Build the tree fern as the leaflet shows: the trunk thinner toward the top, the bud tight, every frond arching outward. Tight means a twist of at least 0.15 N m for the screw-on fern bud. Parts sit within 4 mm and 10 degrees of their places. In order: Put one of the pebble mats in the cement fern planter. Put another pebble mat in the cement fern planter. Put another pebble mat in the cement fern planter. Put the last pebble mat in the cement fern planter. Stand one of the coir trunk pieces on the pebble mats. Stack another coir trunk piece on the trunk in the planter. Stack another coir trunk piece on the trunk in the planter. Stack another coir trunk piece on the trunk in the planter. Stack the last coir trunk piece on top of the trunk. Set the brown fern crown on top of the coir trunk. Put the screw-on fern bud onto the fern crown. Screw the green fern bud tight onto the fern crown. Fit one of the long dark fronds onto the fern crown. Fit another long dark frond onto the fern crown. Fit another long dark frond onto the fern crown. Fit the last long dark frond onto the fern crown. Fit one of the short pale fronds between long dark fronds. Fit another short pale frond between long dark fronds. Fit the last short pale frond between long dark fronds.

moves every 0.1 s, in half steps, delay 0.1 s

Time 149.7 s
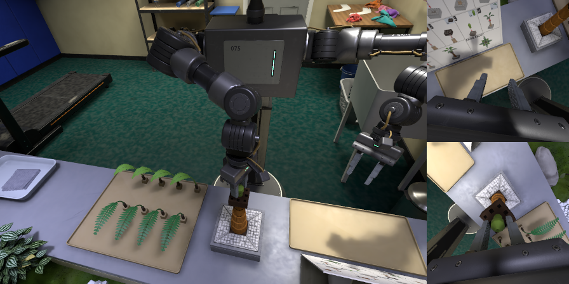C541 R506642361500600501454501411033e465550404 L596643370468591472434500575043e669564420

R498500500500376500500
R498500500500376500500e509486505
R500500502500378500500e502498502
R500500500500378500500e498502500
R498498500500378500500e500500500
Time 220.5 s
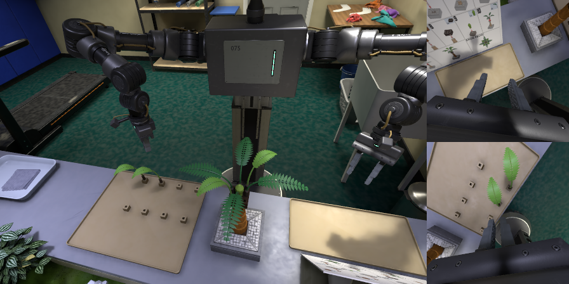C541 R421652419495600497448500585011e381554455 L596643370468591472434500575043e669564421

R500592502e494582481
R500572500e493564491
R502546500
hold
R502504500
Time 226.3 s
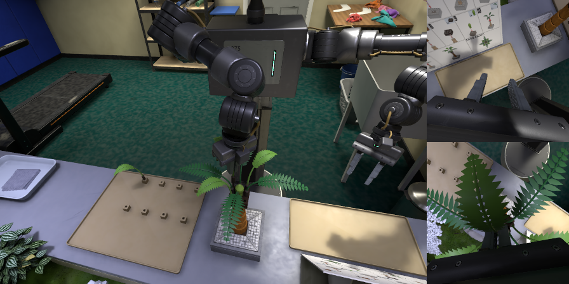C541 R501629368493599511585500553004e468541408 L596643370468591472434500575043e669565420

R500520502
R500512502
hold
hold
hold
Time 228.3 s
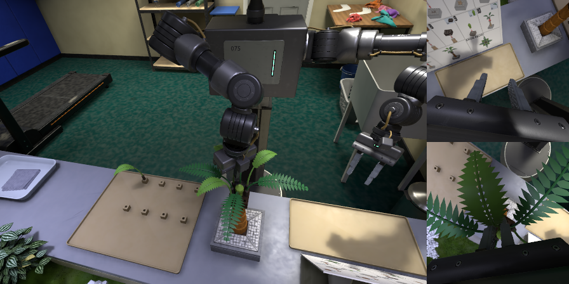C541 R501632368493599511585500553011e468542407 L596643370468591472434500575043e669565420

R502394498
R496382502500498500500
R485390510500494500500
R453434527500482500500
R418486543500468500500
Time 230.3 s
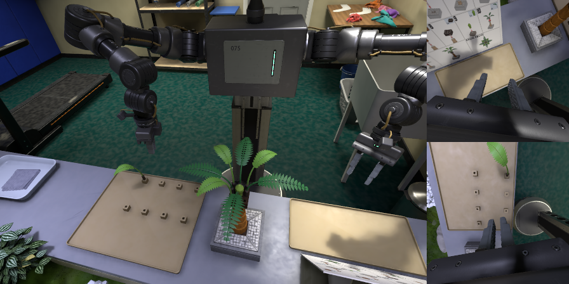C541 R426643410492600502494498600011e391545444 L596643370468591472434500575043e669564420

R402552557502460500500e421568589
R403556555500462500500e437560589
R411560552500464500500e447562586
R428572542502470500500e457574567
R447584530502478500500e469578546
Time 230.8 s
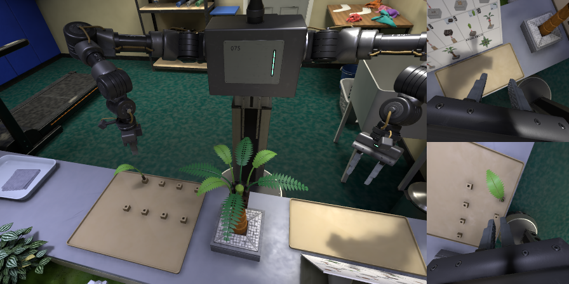C541 R404658422493600500464497593011e375562465 L596642370468591472434500575043e669564420

R471580515500488500500e486566516
R490562505e494544503
R500532500
R502512500
hold
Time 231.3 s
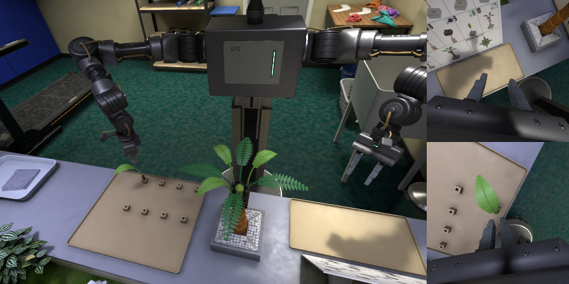C541 R400671424493600500459497591011e373572467 L596643370468591472434500575043e669565421

hold
hold
R502524498500500500507e501518492
R502550498502502500500e502534484
R502576500e504546479 Le500498500
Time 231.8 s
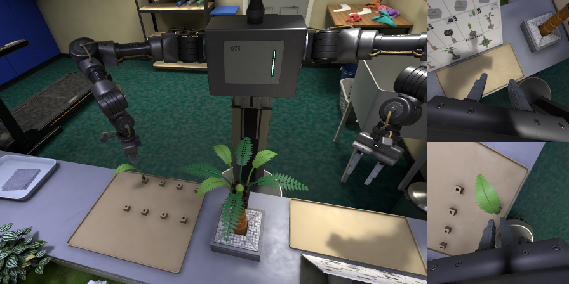C541 R400675424493600501460497592017e373575465 L596643370468591472434500575043e669564420

R500584500e504554483 Le500498500
R500578500
R500562500
R500534500
hold
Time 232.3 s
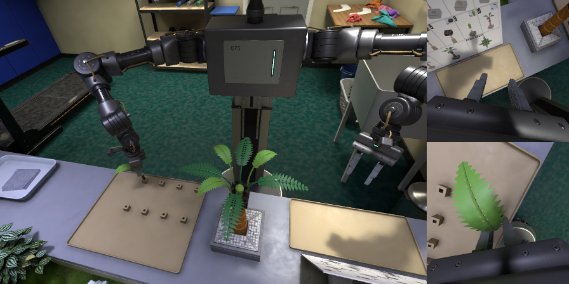C541 R400691424493600501460496592018e375585461 L596643370468591472434500575043e669564420

hold
hold
R500500500
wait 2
R502500500
hold
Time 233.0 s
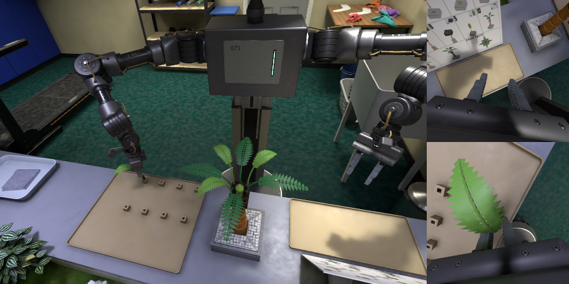C541 R400691424493600501460496592018e375585461 L596643370468591472434500575043e669564420

hold
hold
R500500500500500500482
hold
hold
hold
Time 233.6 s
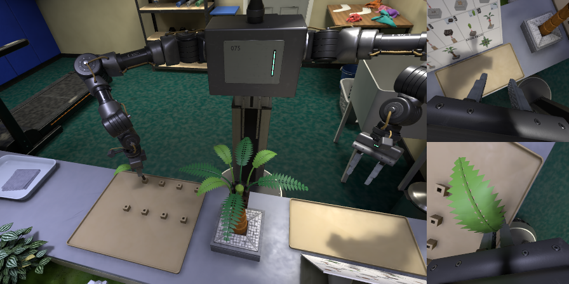C541 R400692424493600501460496592005e375585461 L596643370468591472434500575043e669564420

hold
hold
R500486500
R500462500
R504430500498514500500
R512404499498540500500
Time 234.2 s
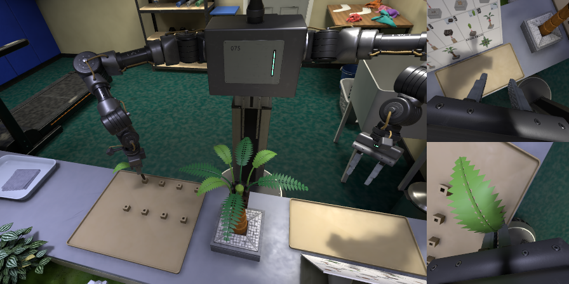C541 R400685424493600501463497593004e374582463 L596643370468591472434500575043e669564420

R520386500500564500500
R524380497502578502500e504444496
R524378497502586502500e509420491
R524376497502590502500e515406490
R526376499502588502500e518400496
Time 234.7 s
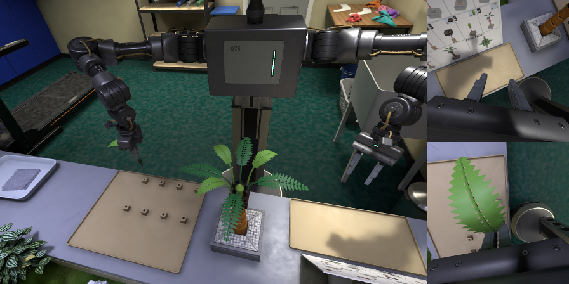C541 R405659423494600504517498598004e374571464 L596643370468591472434500575043e669564421

R526376499502588502500e522404500
R526376499502588500500e525402507
R526376497502590500500e530402513
R530378495502590500500e536400514
R535380490502594500500e542406512
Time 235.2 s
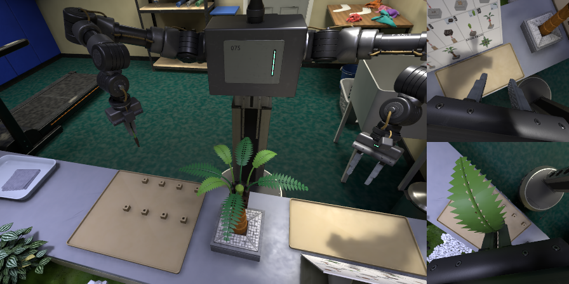C541 R412626423498600508584497554004e381543467 L596643370468591472434500575043e669564420

R548392481502596500500e544420497
R567412465504600500500
R585438446504600500500
R595464433502596500500
R603482426502592500500
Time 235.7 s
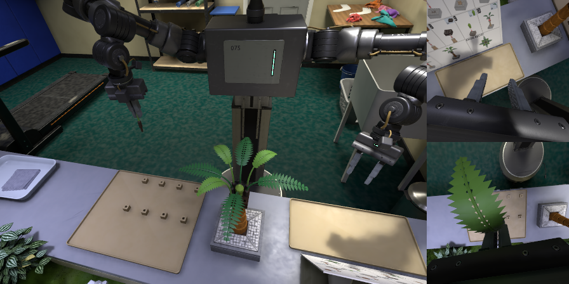C541 R426607415504600509598497483004e390530463 L596642370468591472434500575043e669564420

R602488424500590498500e556482427
R603490426500588498500
R603488428500586498500
R603490426500588498500
R600490425500588498500
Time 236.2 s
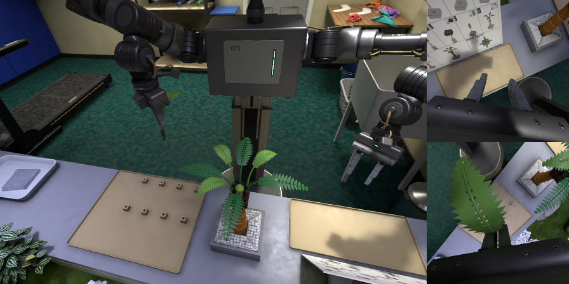C541 R454604395510599504554498416004e407525441 L596643370468591472434500575043e669564420

R602490422500588498500
R602490424498586498500e584498436
R602490424498588498500
R601488427498588498500
R601488427500588498500e609492452
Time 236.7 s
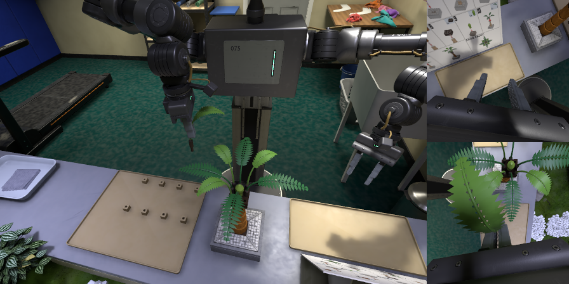C541 R476602379511599497490498400004e423525428 L596643370468591472434500575043e669564420

R598490425498588498500e620492459
R598492425498588500500e627498464
R599494427498588500500e635508467
R593508429498582500500e633520469
R580534437498572500500
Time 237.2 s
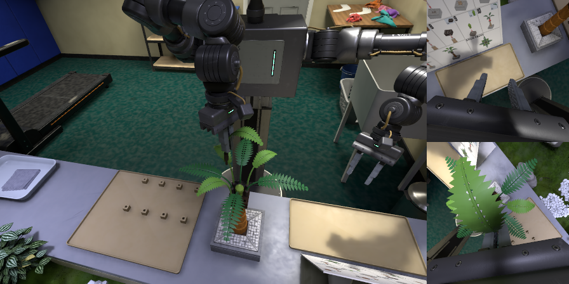C541 R503600359505599490422498438004e460526416 L596643370468591472434500575043e669564420

R557566453498554498500
R527590475498530500500
R505592489
R496578498
R496548500498500498500
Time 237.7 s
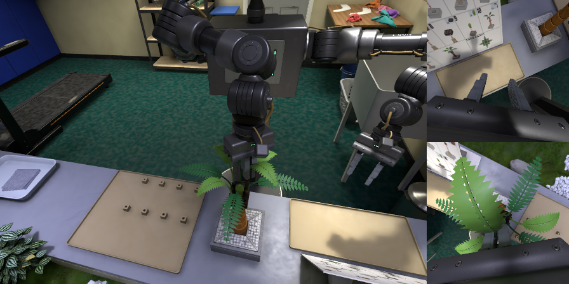C541 R511619353502599488409497460004e469540408 L596643370468591472434500575043e669564420

R500522502
hold
hold
hold
hold
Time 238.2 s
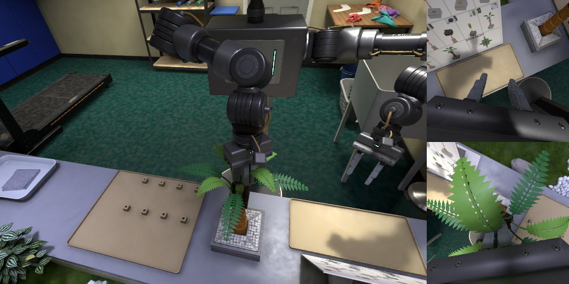C541 R511622353503599487409497460004e468542407 L596643370468591472434500575043e669564420

R498500500
R498500500
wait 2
R496520504
R495538507
R495548507e489520491
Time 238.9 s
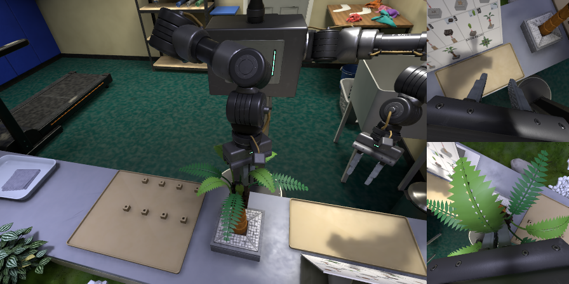C541 R511624353503599487409497460004e466544406 L596643370468591472434500575043e669564420

R496542504
R498532502
R500520502
R500512500
hold
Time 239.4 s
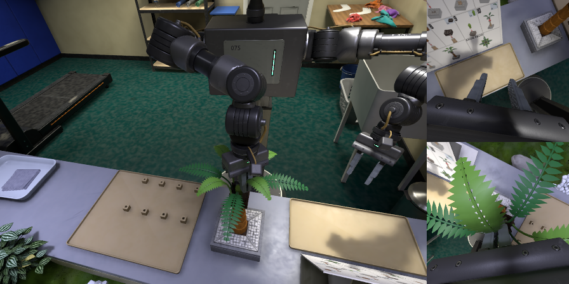C541 R510631354503599487409497460004e465547405 L596642370468590472434500575043e669564420

hold
R500500500
R500492500
R500494500500500500500
R500500500
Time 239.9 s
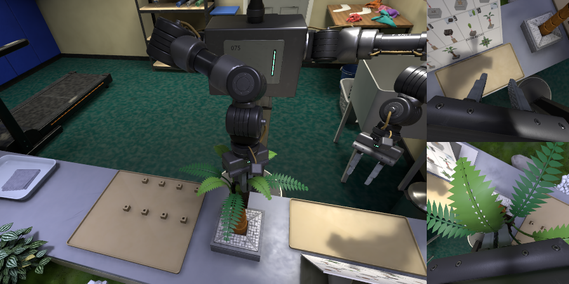C541 R510631354503599487409497460004e465546405 L596643370468591472434500575043e669564420

R500510502
R500514500
hold
hold
hold
